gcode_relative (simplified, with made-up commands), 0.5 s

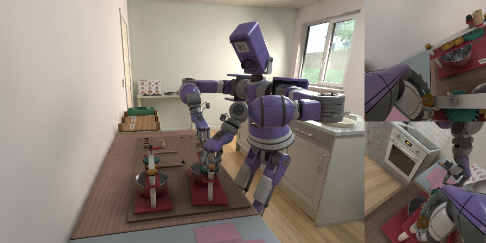R 446 88 177, 0 0 -100, 12 99 -1, 29, tips 15 25 124, 24 69 126, 6 69 126, -10 41 63. L 531 302 176, 0 1 -100, -99 -10 0, 27, tips 14 -26 124, 23 -68 125, 6 -68 125, -10 -41 60. Base. Camera 913 870 542, -40 -88 -28, -91 41 0

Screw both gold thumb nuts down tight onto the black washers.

T1 G91 G1 X0.6 Y0.8 Z0.1 A0.3 B0.2 C55.1 S29.5
T1 M100 (ring) 0.0 0.0 1.1
T2 G91 G1 X0.4 Y-0.1 Z0.6 A0.0 B0.0 C54.6 S28.1
T2 M100 (thumb) 0.8 1.1 0.0
T2 M100 (index) 0.0 -1.2 0.0
T2 M100 (ring) 0.0 1.0 4.4
